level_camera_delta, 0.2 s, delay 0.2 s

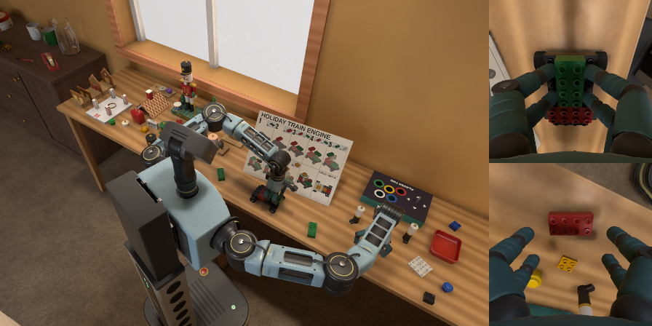R 495 1099 618, 0 100 0, -98 0 18, 80, tips 19 -48 131, 19 48 131, -19 48 131, -19 -48 131. L 156 1110 859, 1 100 2, -56 2 -83, 27, tips 19 21 130, 19 -22 131, -19 -22 131, -19 21 130. Base. Camera 1163, 2 73 69, 100 -3 0

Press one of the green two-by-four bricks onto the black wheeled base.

R501542506500501500501t500501500i500500500m500500500r500500500 L500466501500494500519t500509501i500491500m500492500r500509501 B500500500
